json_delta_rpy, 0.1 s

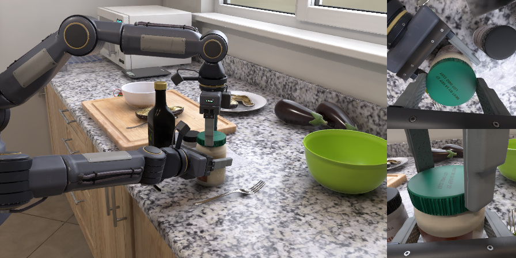R 636 374 63, 46 86 -21, 88 -47 0, 76. L 628 360 128, 0 -1 -100, -16 99 0, 72. Camera 893 -604 528, -29 89 -36, 95 31 1

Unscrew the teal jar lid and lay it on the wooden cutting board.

{"right": {"grip": 0.60}, "left": {"position": {"x": -0.6, "y": 0.6, "z": 0.0}, "rotation": {"roll": 0.0, "pitch": 0.6, "yaw": 12.0}, "grip": 0.57}}
